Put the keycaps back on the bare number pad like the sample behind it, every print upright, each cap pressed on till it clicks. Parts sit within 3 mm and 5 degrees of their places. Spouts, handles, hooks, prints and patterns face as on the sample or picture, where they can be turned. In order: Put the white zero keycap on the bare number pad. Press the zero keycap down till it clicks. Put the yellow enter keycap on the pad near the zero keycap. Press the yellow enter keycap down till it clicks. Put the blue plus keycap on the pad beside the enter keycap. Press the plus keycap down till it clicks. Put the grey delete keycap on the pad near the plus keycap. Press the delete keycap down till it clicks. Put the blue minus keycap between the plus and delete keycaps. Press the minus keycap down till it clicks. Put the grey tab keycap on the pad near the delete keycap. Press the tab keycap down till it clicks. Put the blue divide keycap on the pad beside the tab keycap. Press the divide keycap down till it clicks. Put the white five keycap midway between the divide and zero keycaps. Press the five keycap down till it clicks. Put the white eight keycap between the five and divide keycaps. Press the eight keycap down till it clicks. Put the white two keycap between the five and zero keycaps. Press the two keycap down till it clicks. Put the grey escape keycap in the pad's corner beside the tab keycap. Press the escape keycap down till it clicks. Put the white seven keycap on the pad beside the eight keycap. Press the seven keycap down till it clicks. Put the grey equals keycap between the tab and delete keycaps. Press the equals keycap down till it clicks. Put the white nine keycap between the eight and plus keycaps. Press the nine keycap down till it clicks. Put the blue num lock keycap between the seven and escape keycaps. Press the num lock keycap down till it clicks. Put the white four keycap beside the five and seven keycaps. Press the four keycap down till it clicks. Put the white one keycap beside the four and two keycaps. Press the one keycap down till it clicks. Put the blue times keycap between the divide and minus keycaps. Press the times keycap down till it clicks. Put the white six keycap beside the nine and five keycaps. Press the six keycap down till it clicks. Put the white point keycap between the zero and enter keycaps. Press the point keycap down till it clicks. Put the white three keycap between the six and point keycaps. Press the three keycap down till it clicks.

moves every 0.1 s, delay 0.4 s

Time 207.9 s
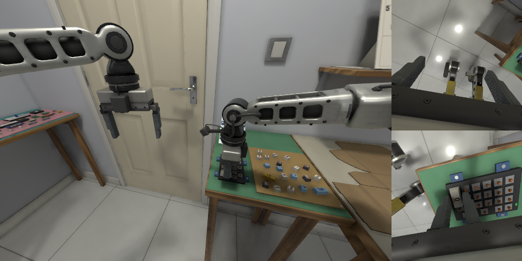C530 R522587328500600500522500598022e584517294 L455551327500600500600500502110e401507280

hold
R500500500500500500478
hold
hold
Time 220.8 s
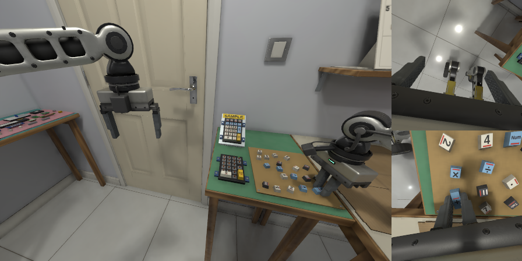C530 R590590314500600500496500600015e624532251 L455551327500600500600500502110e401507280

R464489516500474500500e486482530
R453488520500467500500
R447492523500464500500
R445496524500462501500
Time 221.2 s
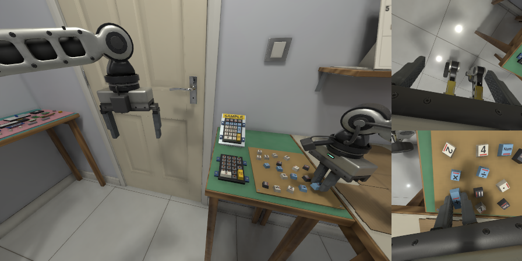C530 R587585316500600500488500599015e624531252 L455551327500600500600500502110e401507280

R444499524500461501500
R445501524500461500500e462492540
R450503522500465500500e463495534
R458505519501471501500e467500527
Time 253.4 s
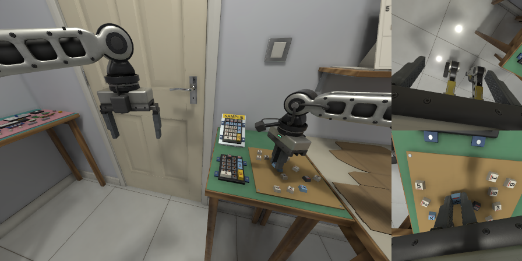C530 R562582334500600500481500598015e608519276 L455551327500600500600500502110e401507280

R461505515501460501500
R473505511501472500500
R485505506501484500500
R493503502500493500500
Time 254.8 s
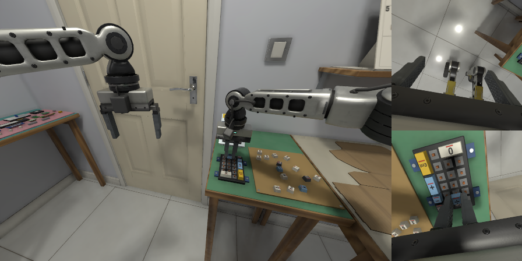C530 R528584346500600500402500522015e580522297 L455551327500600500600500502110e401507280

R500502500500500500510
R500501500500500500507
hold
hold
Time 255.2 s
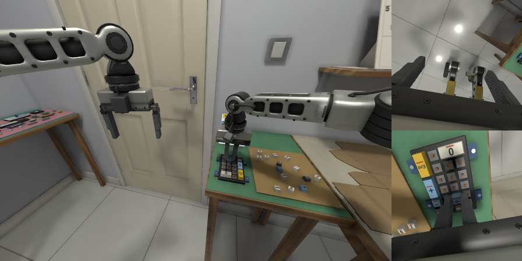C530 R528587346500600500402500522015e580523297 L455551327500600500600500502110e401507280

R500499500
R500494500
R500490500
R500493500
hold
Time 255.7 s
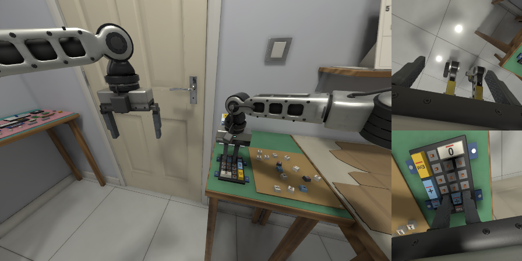C530 R528587346500600500402500522022e580523297 L455551327500600500600500502110e401507280

hold
R500499500500500500478
hold
R500500501
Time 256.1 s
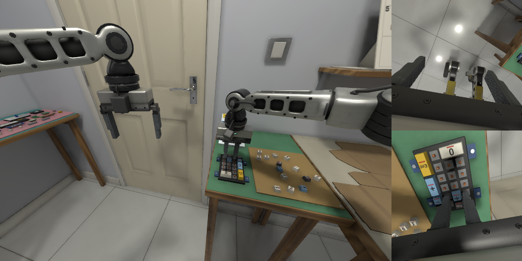C530 R528585346500600500402500522022e580522297 L455551327500600500600500502110e401507280

hold
R500501500
R500503499
R500506500
R500508500
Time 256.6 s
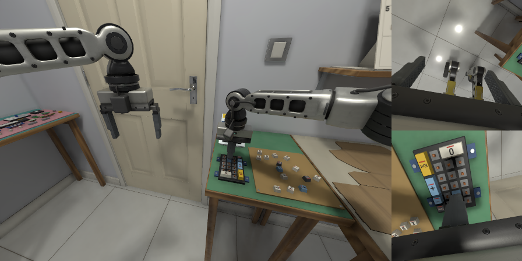C530 R528584346500600500402500522000e580522297 L455551327500600500600500502110e401507280

R500509500
R501511500
R501514500
R501514500
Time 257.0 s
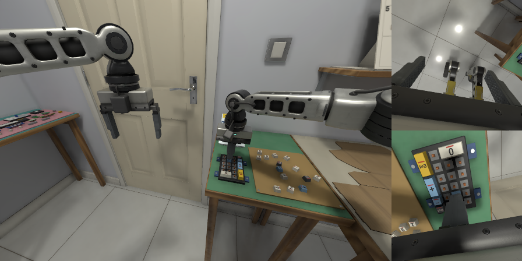C530 R528586346500600500402500522000e580523297 L455551327500600500600500502110e401507280

hold
hold
R500502500
R502491498499502500526
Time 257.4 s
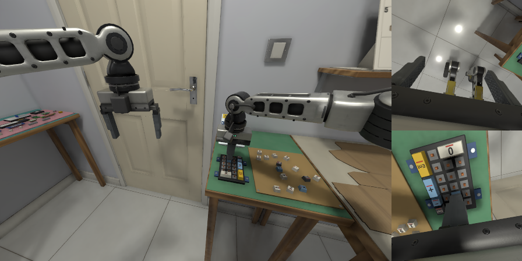C530 R528587347500600501402500522000e580523297 L455551327500600500600500502110e401507281

R508484491500512500500
R516484483501524500500e520485486
R523490477500535500500
R527495472500541501500
R529498470500543500500
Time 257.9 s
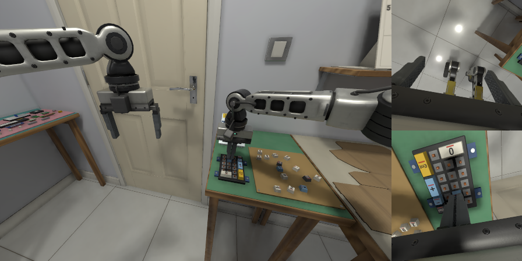C530 R529584345500600500403500526018e581523296 L455551327500600500600500502110e401507280

R529500470499544500500
R529501470499545500500e529496473
R529503471499544500500e527497472
R525505473500540500500
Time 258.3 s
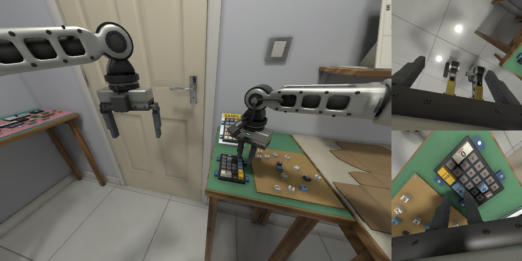C530 R540580334500600501431499572026e592517289 L455551327500600500600500502110e401507280

R521508477500534500500
R515510485499523500500
R509509491499513500500
R504505496500506499500
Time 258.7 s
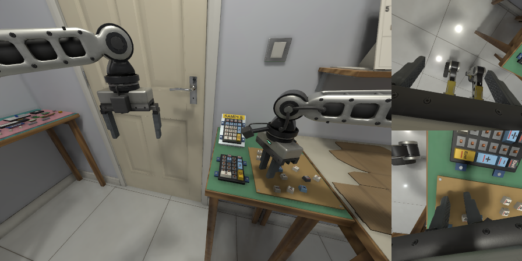C530 R553581322500600500490500600026e606517277 L455551327500600500600500502110e401507280

R501502499
hold
hold
R500505500
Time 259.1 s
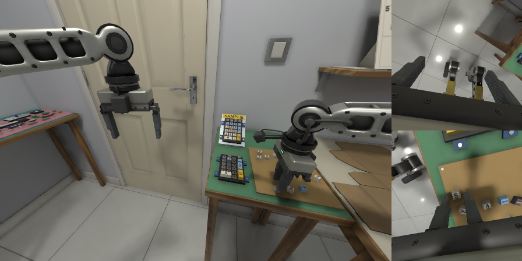C530 R559585316500600500521500598026e613519269 L455551327500600500600500502110e401507280

R500510500500499500500
R500511500
R500509500500499500500
R500505500
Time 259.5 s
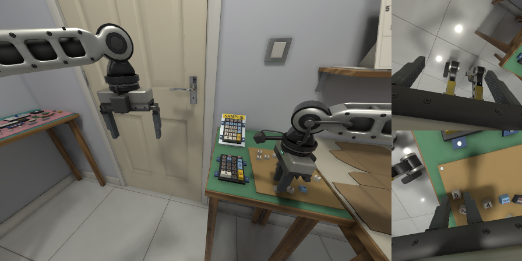C530 R559585316500600500522500598026e613519269 L455551327500600500600500502110e401507280

R500503500
R500501500
hold
R500500500500500500474
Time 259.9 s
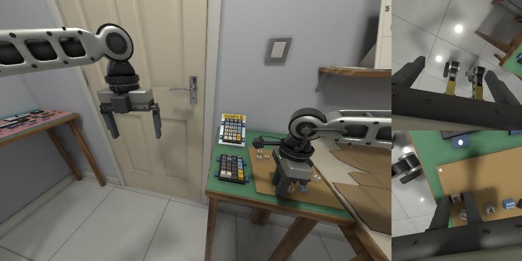C530 R559590316500600500520500598026e613521270 L455551327500600500600500502110e401507280

hold
R500500500
hold
hold
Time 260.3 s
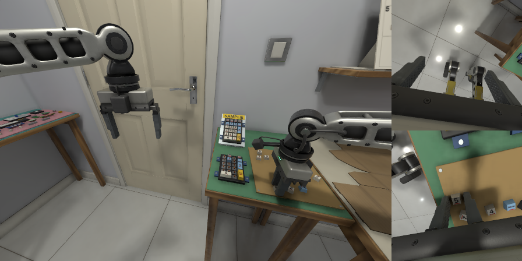C530 R559590316500600500520500598026e613521270 L455551327500600500600500502110e401507280

hold
R500494500
R499488501500502500500
R494487504500509500500
R486490509500518500500e488488511
R478489515500530500500e481485518
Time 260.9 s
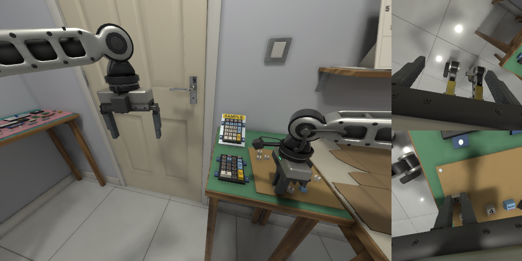C530 R559590315500600500520500598015e613521270 L455551327500600500600500502110e401507280

R472488519500540500500e475485523
R469492522500545500500e471486524
R467496523501547501500e468488524
R467499522501547500500
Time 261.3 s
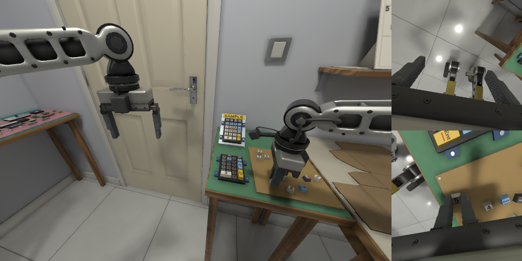C530 R554584318500600500540500592015e610518272 L455551327500600500600500502110e401507280

R468501521500547500500
R470503520500543501500
R475505518501536500500
R483506512501525500500
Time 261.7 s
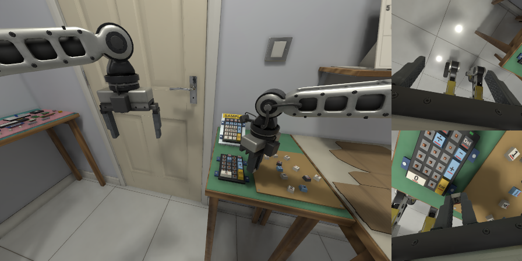C530 R540581328500600500589500545015e597512283 L455551327500600500600500502110e401507280

R490505506500515500500
R496503503500507500500
R499501501
hold
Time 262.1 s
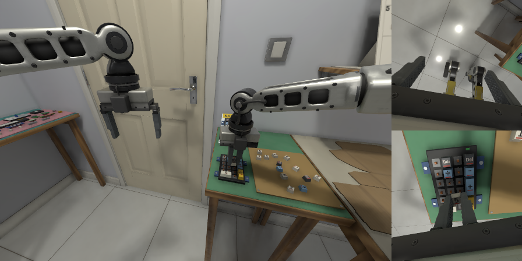C530 R528583336500600500599500487015e583510291 L455551327500600500600500502110e401507280

hold
R501503500
R501507499
R500508499
R500506500
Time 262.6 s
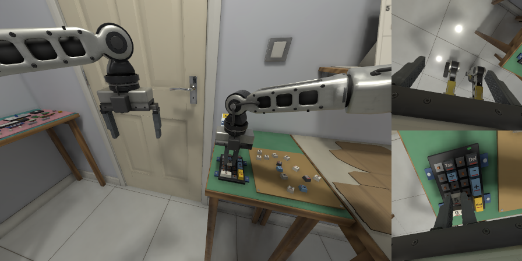C530 R526584337500600500598500478015e580511293 L455551327500600500600500502110e401507280

R500504500
R500502500500500500510
R500501500500500500507
hold
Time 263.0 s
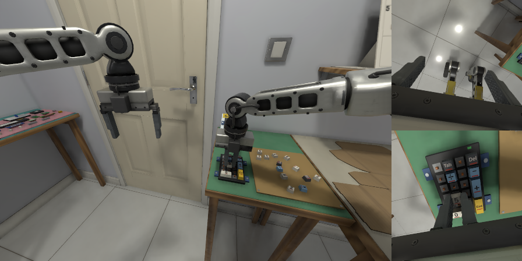C530 R526586337500600500598500478015e580512293 L455551327500600500600500502110e401507280

hold
R500499500
R500494500
R500490500
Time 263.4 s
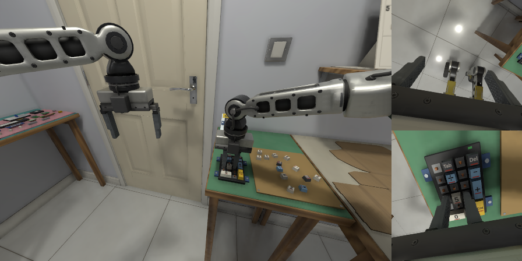C530 R526587337500600500598500478023e580512293 L455551327500600500600500502110e401507280

R500493500e499494498
hold
hold
hold
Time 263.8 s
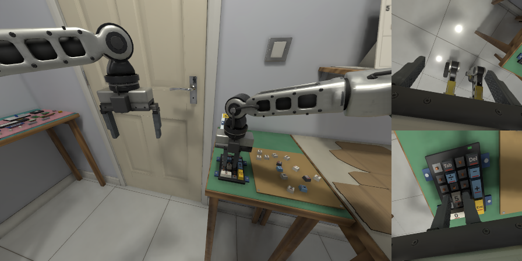C530 R526586337500600500598500478022e580512293 L455551327500600500600500502110e401507280

R500500500500500500478
hold
hold
hold
R500501500
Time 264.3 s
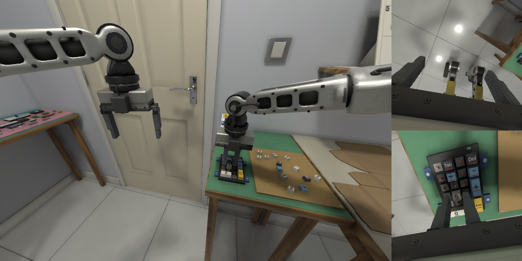C530 R526585337500600500598500478022e580510293 L455551327500600500600500502110e401507280

R500504500
R500508500
R500509500
R500509500
R500513500
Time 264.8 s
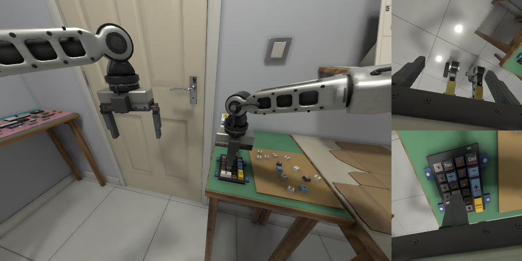C530 R526585337500600500598500478000e580510293 L455551327500600500600500502110e401507280

R500514500
R500514500
hold
hold
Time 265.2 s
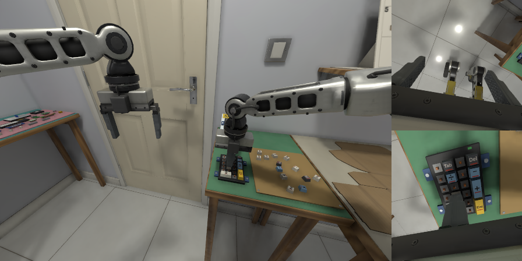C530 R526586337500600501598500478000e580511293 L455551327500600500600500502110e401507281

R500502500
R503491500499501500526
R517484503500507501500
R533483507501514501500
R547491511500520500500
R555496513500524500500
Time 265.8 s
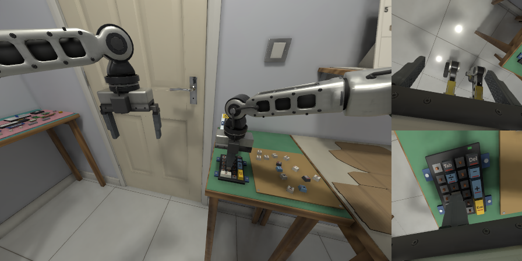C530 R526586337501600500598500478000e580511293 L455551327500600500600500502110e401507280

R559498513500525500500
R560499513500525500500e524511487
R559501513499526500500e520513490
R558503513500525499500e518516492
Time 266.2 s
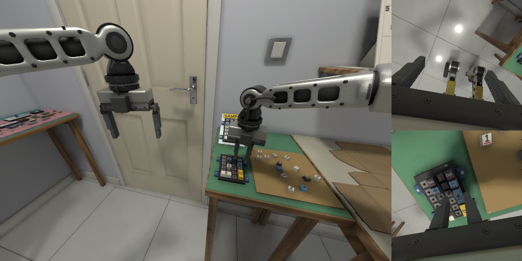C530 R539581340500600500591500459026e588510289 L455551327500600500600500502110e401507280

R553506512500522499500e513515495
R545509510500519500500
R531510507500513500500
R518509504500508499500
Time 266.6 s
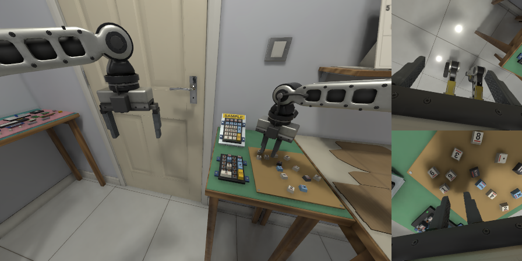C530 R566580346499600500569500427026e599514283 L455551327500600500600500502110e401507280

R507505502
hold
R500500501
hold
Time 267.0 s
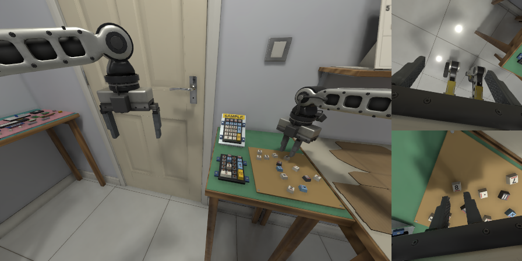C530 R585583351499600500545500411026e603520281 L455551327500600500600500502110e401507280

R500501500
R499505500
R500510500
R500511500
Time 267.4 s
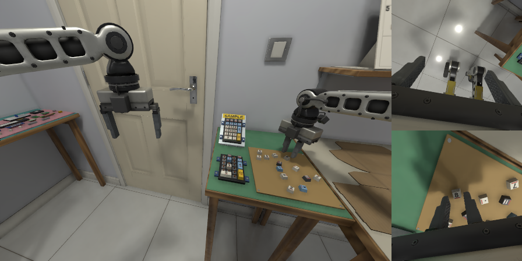C530 R587585351500600500543500410026e603520282 L455551327500600500600500502110e401507280

R500509500
R500505500
R500502500
R500501500
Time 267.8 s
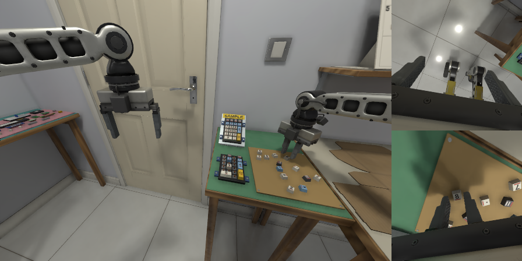C530 R587587351500600500543500410026e603521282 L455551327500600500600500502110e401507280

R500501500500500500474
hold
hold
hold
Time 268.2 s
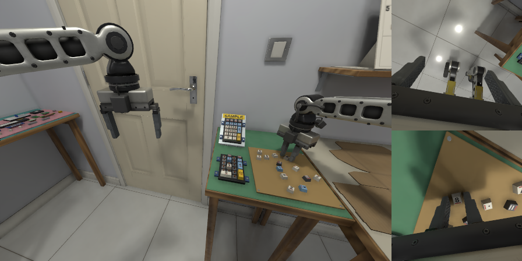C530 R587590351500600500543500410026e603522282 L455551327500600500600500502110e401507280

hold
hold
R500494500
R499488499500499500500
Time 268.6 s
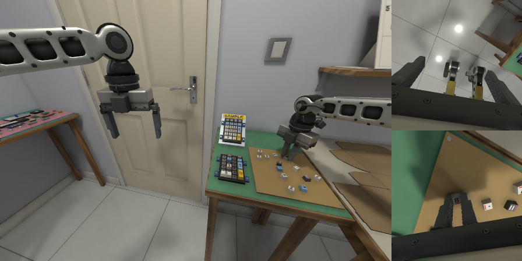C530 R587590351500600500543500410015e603522282 L455551327500600500600500502110e401507280

R490487498500496500500
R480489497500491500500
R467489496500485500500
R457488494500482500500
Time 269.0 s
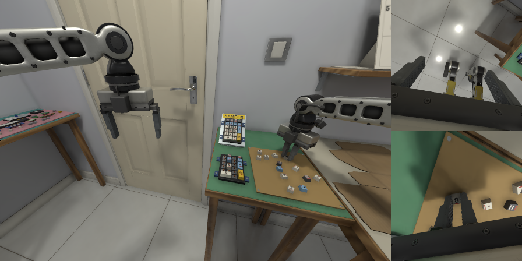C530 R587589351500600500543500410015e603522282 L455551327500600500600500502110e401507280

R452492493500480500500
R450496493500478501500
R449498493500478501500e483493511
R449500492500478500500e480493512
